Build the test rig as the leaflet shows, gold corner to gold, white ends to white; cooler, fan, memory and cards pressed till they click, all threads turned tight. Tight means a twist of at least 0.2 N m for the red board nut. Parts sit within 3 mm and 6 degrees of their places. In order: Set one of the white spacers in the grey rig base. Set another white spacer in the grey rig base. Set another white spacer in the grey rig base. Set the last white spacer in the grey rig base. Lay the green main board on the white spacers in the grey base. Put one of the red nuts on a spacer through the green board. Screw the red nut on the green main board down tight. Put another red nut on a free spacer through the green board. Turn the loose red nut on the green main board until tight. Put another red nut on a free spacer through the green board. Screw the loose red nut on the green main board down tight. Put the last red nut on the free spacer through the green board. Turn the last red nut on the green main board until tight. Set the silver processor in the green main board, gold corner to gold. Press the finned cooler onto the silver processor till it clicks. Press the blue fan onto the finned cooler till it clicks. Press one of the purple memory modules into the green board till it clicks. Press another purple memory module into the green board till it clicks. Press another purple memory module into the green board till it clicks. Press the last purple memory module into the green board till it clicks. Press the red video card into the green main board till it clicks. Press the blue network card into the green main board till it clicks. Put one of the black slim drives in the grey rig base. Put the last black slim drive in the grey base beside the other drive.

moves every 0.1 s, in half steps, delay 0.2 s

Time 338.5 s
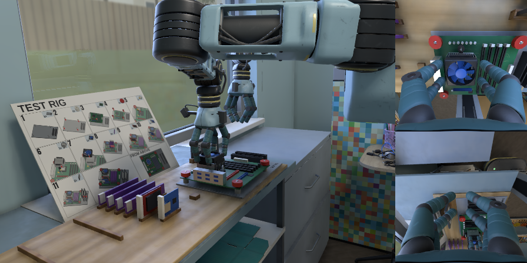C513 R534552526492599489582500443017t519483631i519516632m481517631r481483631e614488539 L506563460499600501555500584064t519540631i519460632m481460631r481540631e496489386

R524498531 L473452481500478500500t500488500i500511500m500512500r500488500
R531498543 L442450465498454501500t500488500i500512500m500512500r500488500
R530498542 L414468449500432500500t500488500i500512500m500512500r500488500e496482450
R525500533 L394486438500416500500t500488500i500513500m500512500r500488500
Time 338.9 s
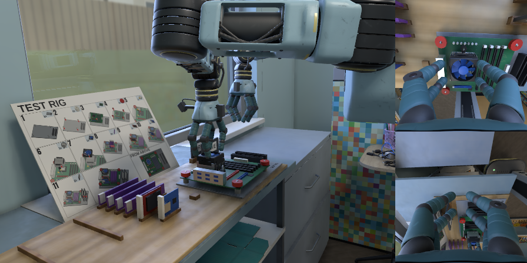C513 R538552531492599489582500443017t519483631i519516632m481517631r481483631e618488539 L501556457499600501541500591043t519529631i519469632m481470631r481530631e496486383

L385504431499408498500t500488500i500513500m500513500r500488500
R508500508 L382510430497406499500t500496500i500505499m500504500r500496500
L381512428498406501500t500489496i500518493m500517494r500483494
L384512429498406501500t500496500i500505500m500505500r500495500
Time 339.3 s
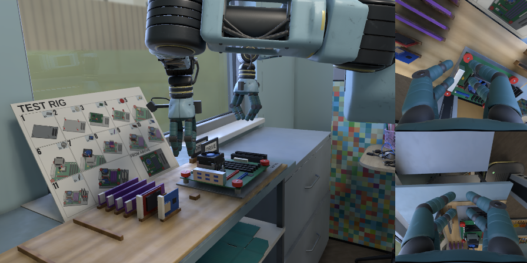C513 R540552535492599489582500443017t519483631i519516632m481517631r481483631e621489540 L484556448500600500497500600021t519518631i519481632m481481631r481519631e496486373

L384514429500406500500t500489496i500518493m500518493r500482493
L384516429500408500500t500478489i500531481m500532480r500469481
L387524432501410502500t500496499i500507498m500507498r500493498
L396532437499418503500t500507504i500490505m500491504r500508504
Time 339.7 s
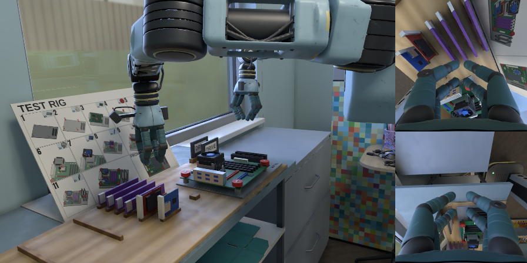C513 R540552535492599489582500443017t519483631i519516632m481517631r481483631e621489540 L462559435501600500441501581000t519507627i519497626m481495627r481505627e496488368

L424538453499438503500t500508504i500489505m500490504r500509504
L454540472499462503500m500492503
L479530487
hold
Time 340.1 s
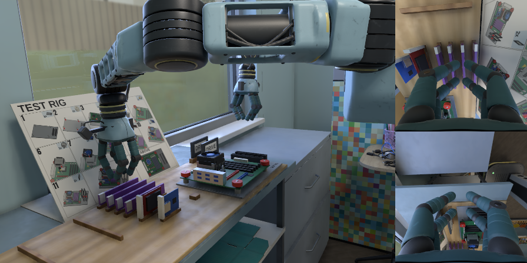C513 R540552535492599489582500443017t519483631i519516632m481517631r481483631e621489540 L450564428501600500418501557010t519514631i519488630m481487630r481513630e495492368

Lt500499500m500500501
L504500498500500500500m500501500
Lm500501500
hold
L502504499
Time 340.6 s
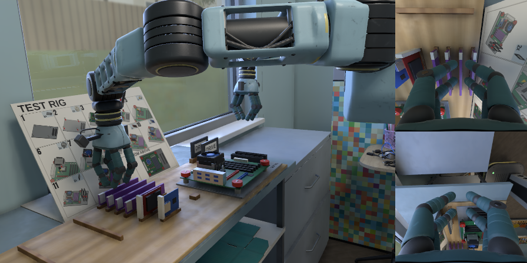C513 R540552535492599489582500443017t519483631i519516632m481517631r481483631e621489540 L449566427500600500417501555012t519514631i519486631m481486631r481514631e495493369

L504512498
L504524498
L504534498501498502500
L504536498
L504532498e498510512
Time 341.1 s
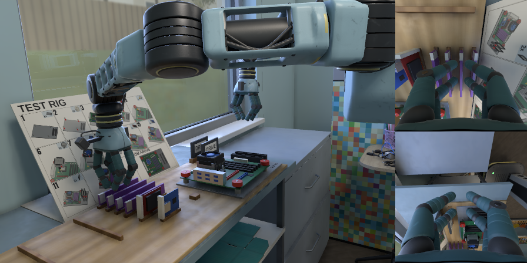C513 R540552535492599489582500443017t519483631i519516632m481517631r481483631e621489540 L449569427501600500417501555012t519514631i519486631m481486631r481514631e495494369

L503522497
hold
hold
L502500499
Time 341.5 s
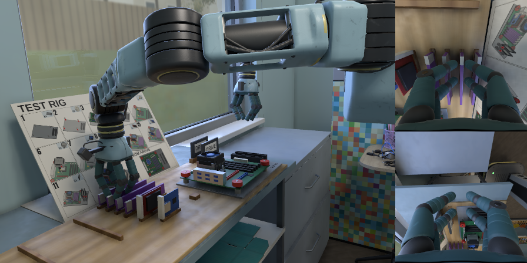C513 R540552535492599489582500443017t519483631i519516632m481517631r481483631e621489540 L450574427500600500416500555012t519514631i519486631m481486631r481514631e495495370

Lt500495500i500505500m500505500r500496500
hold
Lt500494500m500505500r500496500
Lt500494500i500505500m500506500r500496500
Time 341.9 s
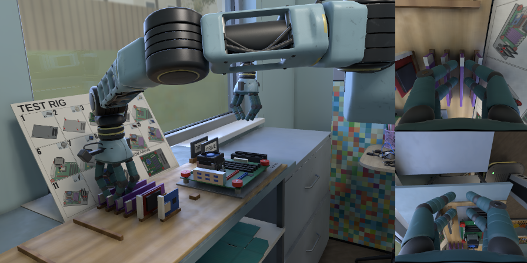C513 R540552535492599489582500443017t519483631i519516632m481517631r481483631e621489540 L450574427500600500416500555008t519512631i519487631m481488631r481513631e495495370

Lt500500499i500501500m500501499r500496500
Lm500500499r500495500
Lt500492496i500509496m500510495r500493497
Lt500482492i500523488m500525487r500480489
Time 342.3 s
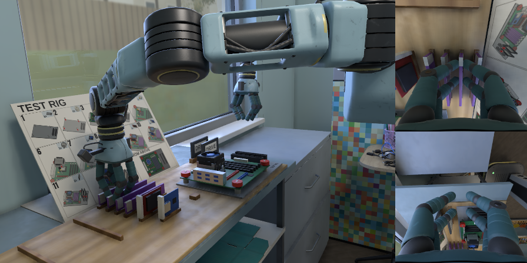C513 R540552535492599489582500443017t519483631i519516632m481517631r481483631e621489540 L450574427500600500416500555005t519510631i519489632m481489632r481509631e495495370

Lt500475487i500535477m500536477r500468478
Lt500474485i500537474m500538473r500466475
hold
hold
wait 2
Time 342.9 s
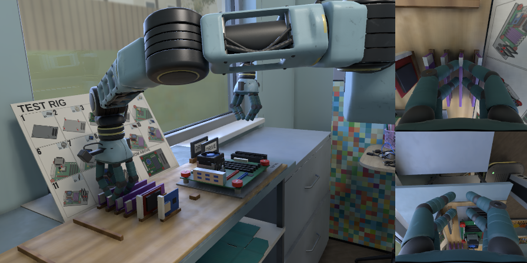C513 R540552535492599489582500443017t519483631i519516632m481517631r481483631e621489540 L450574427500600500416500555000t519507631i519492631m481492631r481507630e495495370

hold
L504496500
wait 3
L502482499
L502462499
L502428499
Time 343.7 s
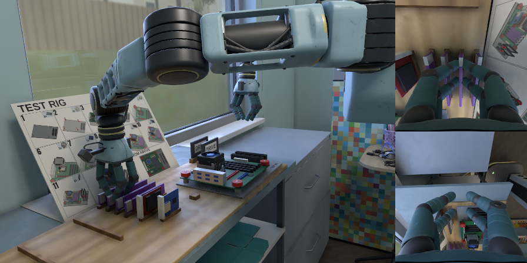C513 R540552535493599489582500443017t519483631i519516632m481517631r481483631e621489540 L450574428500600500416500555000t519507631i519492631m481492631r481507630e495495370

L506400500499502498500
L520388511499514498500
L542396528498528494500
L570426549495548493500
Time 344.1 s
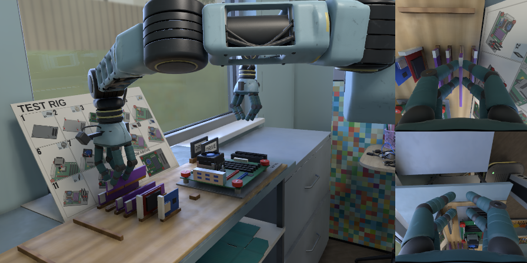C513 R540552535493599489582500443017t519483631i519516632m481517631r481483631e621489540 L451560428500600500417500556000t519507631i519491631m481492631r481508630e496489368

L592456566492564492500
L608480577490574491500
L613494579488578492500e501486569
L615498580488578492500
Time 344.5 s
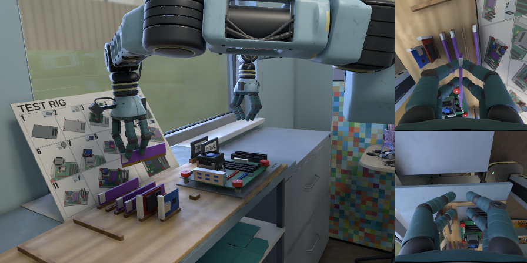C513 R540552535493599489582500443017t519483631i519516632m481517631r481483631e621489540 L464550438503600496439505579000t519507630i519491631m481492631r481508630e496485372

L615500580487580495500
L615500580487580495500t500476486i500536473m500536474r500466474
L615500580488580496500
L618498581488578498500
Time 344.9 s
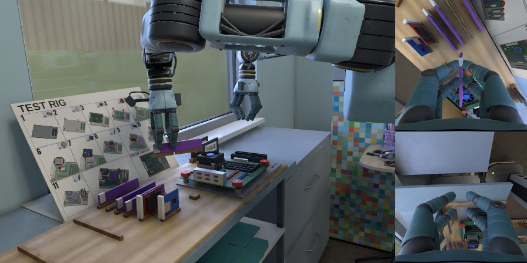C513 R540552535493599489582500443017t519483631i519516632m481517631r481483631e621489540 L482550451502599486481514597000t519507631i519491631m481492631r481508630e497483384

L617500579487578501500
L617504579487578501500
L611514575488576503500
L590542560491562504500
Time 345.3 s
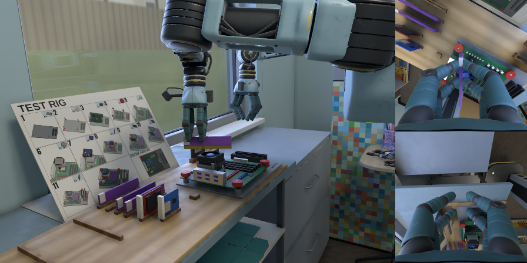C513 R540552535493599489582500443017t519483631i519516632m481517631r481483631e621489540 L504551466493597479530523593000t519507631i519492631m481492631r481507630e501483400

L564570540494544502500
L537578521498524501500
L516566508
L504540500
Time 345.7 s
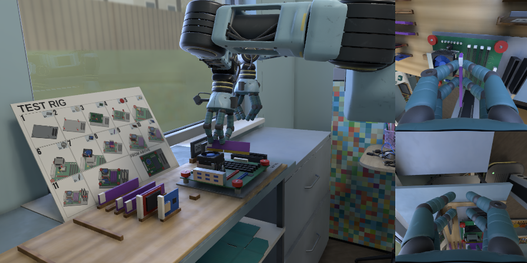C513 R540552535492599489582500443017t519483631i519516632m481517631r481483631e621489540 L514561473486596477551527581000t519507631i519492631m481492631r481507630e508488412

hold
hold
L501500497
hold
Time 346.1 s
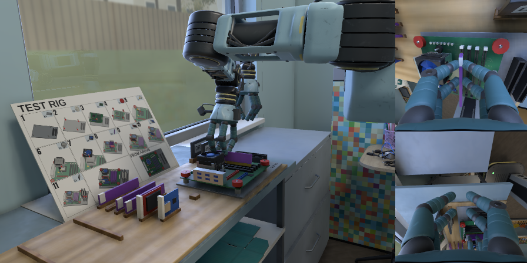C513 R540552535492599489582500443017t519483631i519516632m481517631r481483631e621489540 L514565474486596478552526581000t519507631i519492631m481492631r481507630e508490413

hold
hold
hold
L500500496
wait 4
L498502496500502500500
L498506496t499477487i500537472
L498510494499502503500
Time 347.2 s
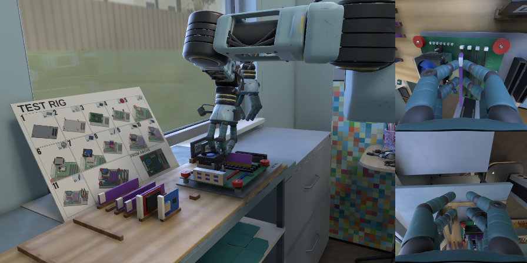C513 R540552535492599489582500443017t519483631i519516632m481517631r481483631e621489540 L514565473486596478552526581000t519507631i519492631m481492631r481507630e508490413

L498512494
L500512496
L500512496
hold
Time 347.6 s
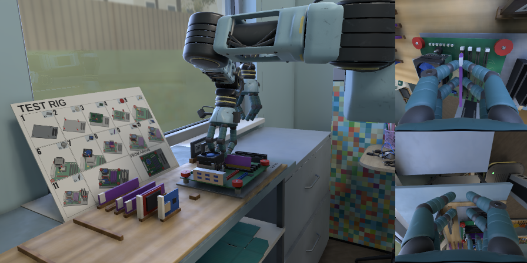C513 R540552535492599489582500443017t519483631i519516632m481517631r481483631e621489540 L513567473485596477552527581000t518507631i519492631m481492631r481507630e508491413

L501498497
hold
hold
hold
hold
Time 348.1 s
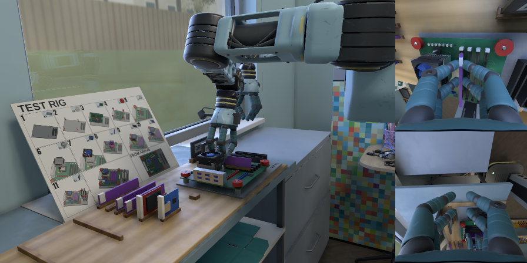C513 R540552535492599489582500443017t519483631i519516632m481517631r481483631e621489540 L513567473485596477552527581000t518507631i519492631m481492631r481507630e508491414

hold
L500494496
L500490496
hold
L501494497
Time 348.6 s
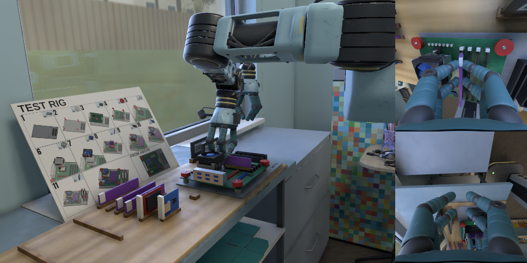C513 R540552535492599489582500443017t519483631i519516632m481517631r481483631e621489540 L513567473485596477552527581000t518507631i519492631m481492631r481507630e508491413

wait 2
Lt500477487i500537471m500536475r500466473
L500500500500498500500
L500504500
L500508500501498502500
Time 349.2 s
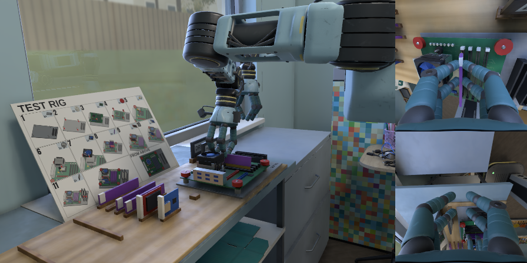C513 R540552535492599489582500443017t519483631i519516632m481517631r481483631e621489540 L513566473485596477552527581000t519507631i519492631m481492631r481507630e508491413

L501508497
L501506497
hold
hold
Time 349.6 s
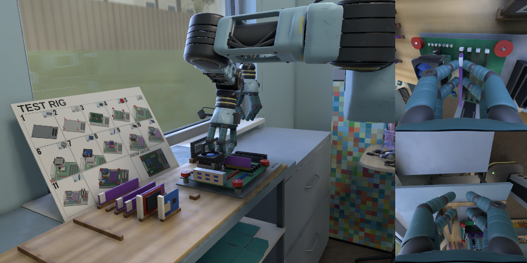C513 R540552535492599489582500443017t519483631i519516632m481517631r481483631e621489540 L513568473484596477551528581000t519507631i519492631m481492631r481507630e508491414

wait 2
Lt500488495i500521488m500520490r500481489
Lt500501500i500501500m500501500r500501500
Lt500502500i500498500m500498500r500502500
Lt500504500i500496500m500496500r500504500
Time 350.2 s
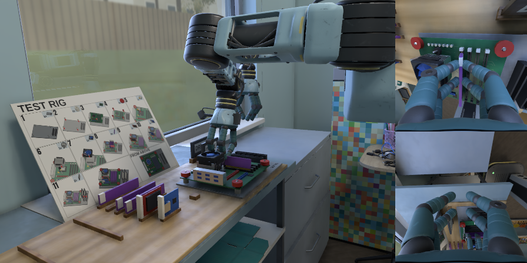C513 R540552535492599489582500443017t519483631i519516632m481517631r481483631e621489540 L513568473484596477551528581000t519508631i519491631m481491631r481508630e508491414

Li500498499
Lm500499499r500501500
hold
hold
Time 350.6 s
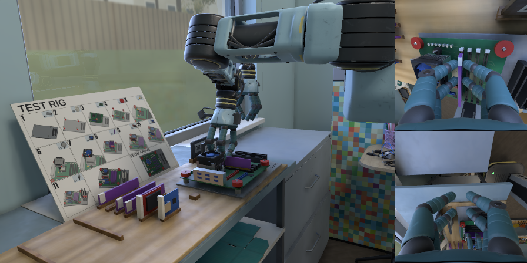C513 R540552535492599489582500443017t519483631i519516632m481517631r481483631e621489540 L513568473484596477551528581009t519511631i519487631m481487632r481511630e508492414

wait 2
L502484499500498500500
L504470500502492499500t500495500r500497501
L508470499506466498500i500499500
L511480495511438495500t500495500i500499500r500496500
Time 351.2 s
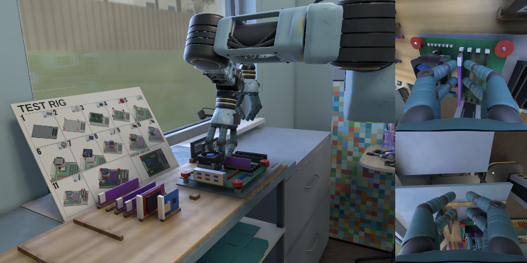C513 R540552535492599489582500443017t519483631i519516632m481517631r481483631e621489540 L513567473484596477551528582009t519512631i519487631m481486631r481511630e508491414

L512490493515414494500t500495500r500495500
L513496490517404495500t500498499i500505499m500505499r500496498
L515498489518400497500t500498500i500505500m500505500r500497500
L517500489517398499500
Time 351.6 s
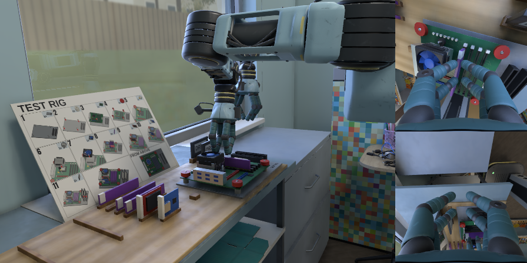C513 R540552535492599489582500443017t519483631i519516632m481517631r481483631e621489540 L515564473494598480520521596003t519506631i519486631m481487631r481506631e506491410

L519500488518396501500i500504501m500504501
L520500490517396504500i500504500m500505500
L520500490516398506500i500505500m500505500
L518500490515404509500t500497499i500504498m500504498r500495498
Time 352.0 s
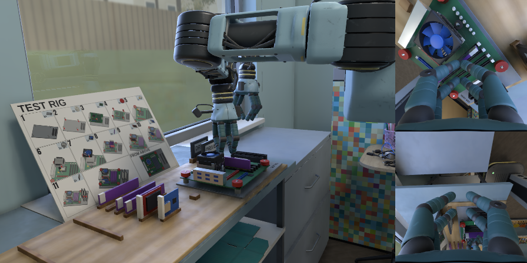C513 R540552535492599489582500443017t519483631i519516632m481517631r481483631e621489540 L519564472503600491457509590000t519505631i519491632m481491632r481505631e502491404

L514500492512420508500t500495498i500506497m500506497r500493497e495486487
L510498494508442508500
L507498495503466503500t500496498
hold
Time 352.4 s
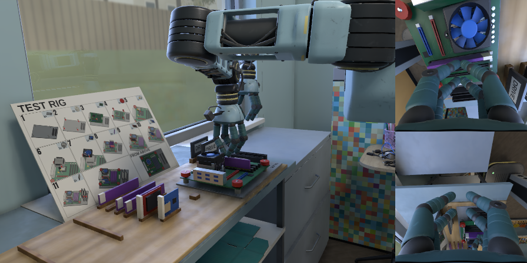C513 R540552535492599489582500443017t519483631i519516632m481517631r481483631e621488540 L521564471501600499422501563000t519504631i519492631m481492631r481505631e501488400

L501500497500494500500
hold
hold
Lt500497499i500505498m500505498r500495498
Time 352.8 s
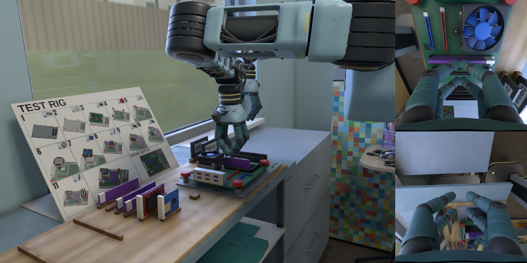C513 R540552535492599489582500443017t519483631i519516632m481517631r481483631e621488540 L521564471500600500416500554000t519504631i519492631m481492631r481505631e501488400

L501500497
L501504497
L501508497i500504498
L501510497t500498499
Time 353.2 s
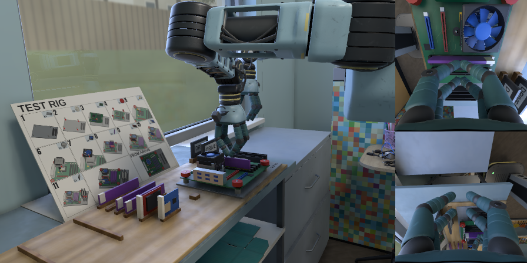C513 R540552535492599489582500443017t519483631i519516632m481517631r481483631e621488540 L521564471500600500416500554000t519504631i519492631m481492631r481505631e501488400

L501512497t500496498i500507497m500507497r500493497
L500514496t500495498i500509497m500508496r500491496
L500516496
Li500509497m500509496r500491496
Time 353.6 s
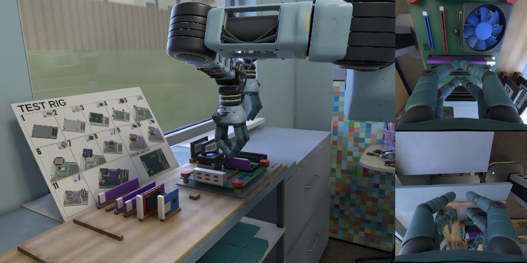C513 R540552535492599489582500443017t519483631i519516632m481517631r481483631e621488540 L521565471500600500416500554000t519504631i519492631m481493631r481505631e501488401

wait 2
L500518496
L500522496
L500526496
L500528496
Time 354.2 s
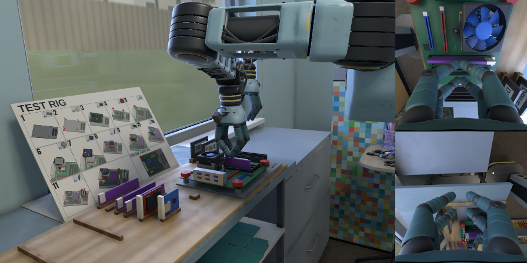C513 R541552535492599489582500443017t519483631i519516632m481517631r481483631e621488540 L522565471499600500416500554000t519504630i519492631m481493631r481504631e501488401

hold
hold
R503500503 L500498496502500499500
R510498509 L496470495
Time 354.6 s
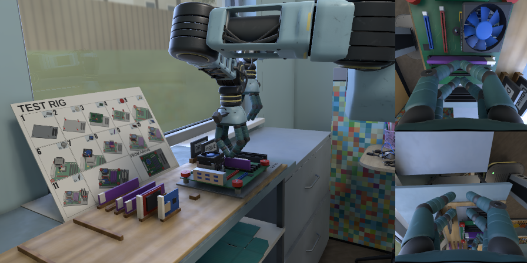C513 R541552535492599489582500443017t519483631i519516632m481517631r481483631e620488540 L521565471499600499416499554000t519504630i519492630m481493631r481504631e501489401

R514498514 L474446485500500500500t500499499i500505498m500505497r500496497
R514496514 L447432472t500505500i500499499m500498499r500504499
R512496508 L418446458t500509500i500494500m500494500r500509500
L396470448502502499500t500508500m500494500r500509500
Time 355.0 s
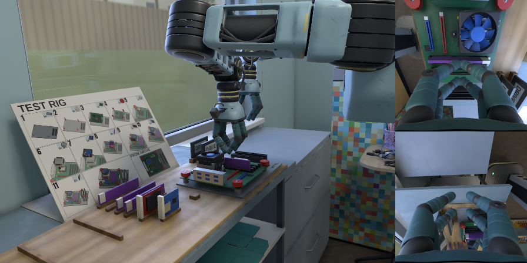C513 R542552537492599489582500443017t519483631i519516632m481517631r481483631e623489540 L518559470499600499416499554000t519506631i519492631m481492631r481505631e500485398

L382488445
L379498442t500503500
L379500442500502500500
L379500442
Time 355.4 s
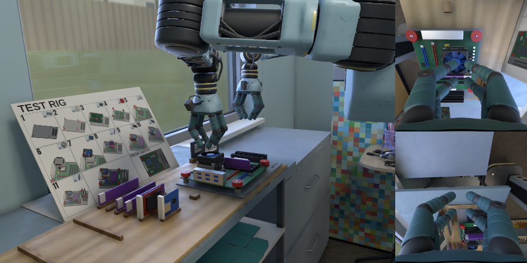C513 R543552538492599489582500443017t519483631i519516632m481517631r481483631e623489540 L499555462499600500416500555011t519513631i519486631m481487631r481514631e497485386

L379500444
L379500444500502500500
L379500442
L379500442
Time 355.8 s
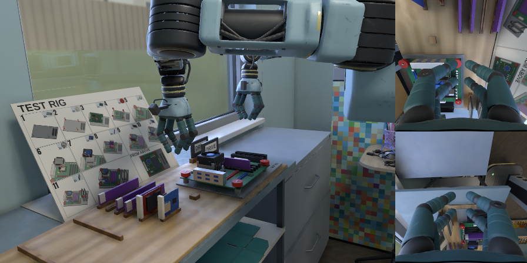C513 R543552538492599489582500443017t519483631i519516632m481517631r481483631e623489540 L479555453500600500417500556012t519514631i519486631m481486631r481514631e496487379

L379500442501502502500
L384506444
L398526452
L417550461
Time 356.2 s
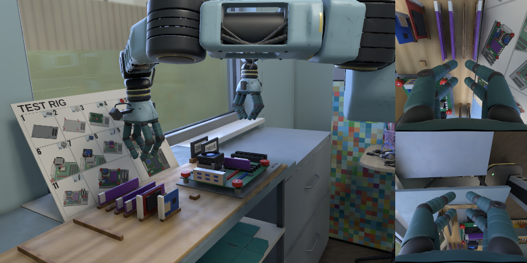C513 R543552538492599489582500443017t519483631i519516632m481517631r481483631e623489540 L459555443501600500417500556012t519514631i519486631m481486631r481514631e495489377

L446558475
L473554487
L493536494
hold
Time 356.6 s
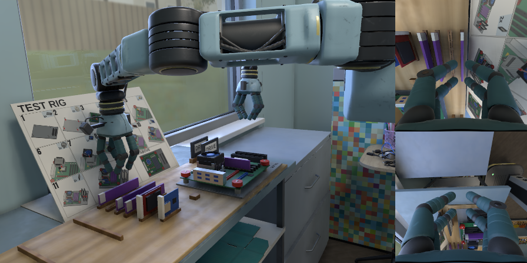C513 R543552538492599489582500443017t519483631i519516632m481517631r481483631e623489540 L448564438501600500418501557012t519514631i519486631m481486631r481514631e495494380

hold
hold
hold
L502498499500502500500
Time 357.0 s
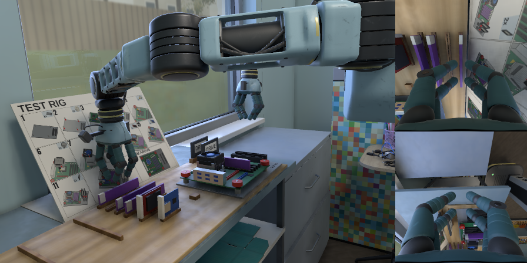C513 R543552538492599489582500443017t519483631i519516632m481517631r481483631e623489540 L447566438500600500418500557012t519514631i519486631m481486631r481514631e495495380

L502500499
L502508499500500500500
L504518498500498500500
L504528498500496500500
L504536498
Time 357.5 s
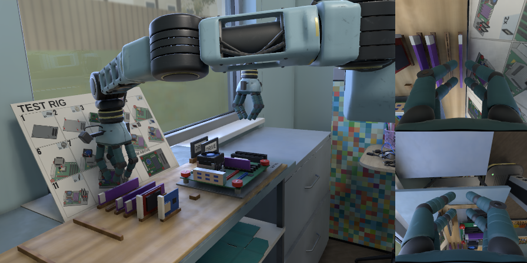C513 R543552538492599489582500443017t519483631i519516632m481517631r481483631e623489540 L447567438500600500418500557012t519514631i519486631m481486631r481514631e496496380

L502534499
L502528499
L502516499
hold
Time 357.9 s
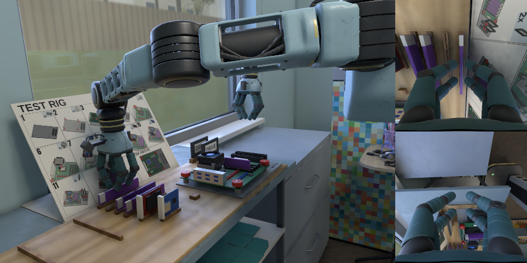C513 R543552538492599489582500443017t519483631i519516632m481517631r481483631e623489540 L447573438500600500417500556012t519514631i519486631m481486631r481514631e496498382

hold
Lt500496500i500505500m500504500r500496500
hold
Lt500496500i500505500m500504500r500496500
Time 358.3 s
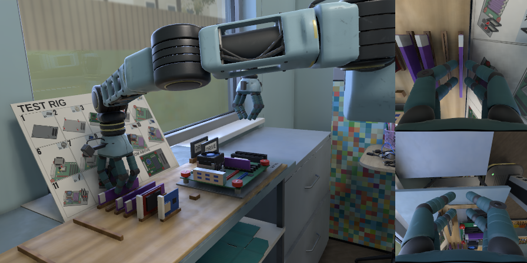C513 R543552538492599489582500443017t519483631i519516632m481517631r481483631e623489540 L448574438500600500417500556011t519514631i519487631m481487631r481514631e496499382

Lt500496500i500505500m500505500r500496500
Lt500495500i500501500r500496500
Lt500499500i500502499m500501500r500499500
Lt500491495i500516492m500514493r500485493
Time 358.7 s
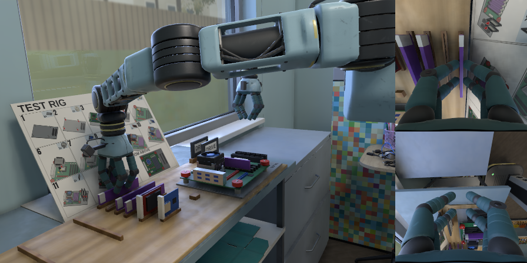C513 R543552538492599489582500443017t519483631i519516632m481517631r481483631e623489540 L448574438500600500417500556003t519509632i519490632m481490632r481510631e496499382

Lt500482489i500530481m500528482r500473483
Lt500476485i500537473m500536474r500465475
Lm500534475
Lr500467476
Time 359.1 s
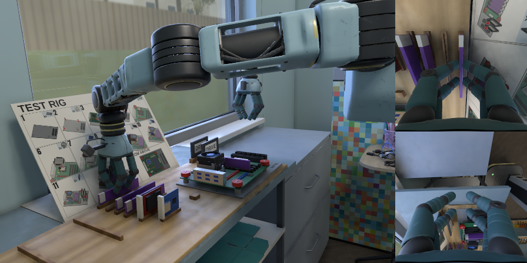C513 R543552538492599489582500443017t519483631i519516632m481517631r481483631e623489540 L448574438500600500417500556000t519508630i519492631m481492630r481508630e496499382

Lt500478487i500535474
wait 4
L504498498
hold
hold
hold
L502482499
L502460499e498478501
L502424499e496460495
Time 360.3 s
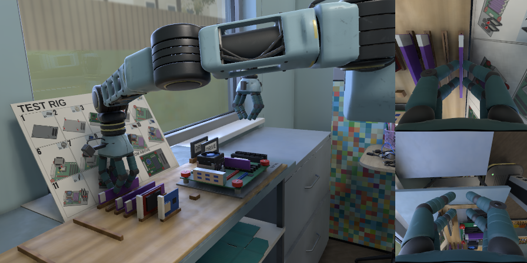C513 R543552538492599489582500443017t519483631i519516632m481517631r481483631e623489540 L448574438500600500417500556000t519508630i519492631m481492630r481508630e496499382

L506396500500502500500
L527386508497514499500
L552398520496530495500
L584428536492548492500
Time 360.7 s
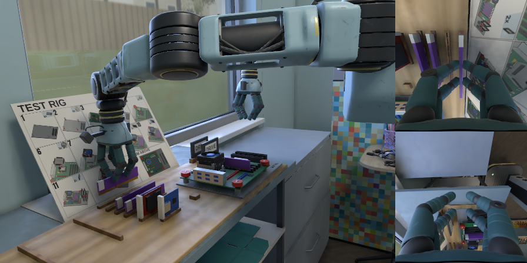C513 R543552538493599489582500443017t519483631i519516632m481517631r481483631e623489540 L448562439500600500417500556000t519508630i519492631m481492630r481508630e495491379

L609460548492564490500
L624484554490574491500
L630494558490578491500
L633498560488578492500
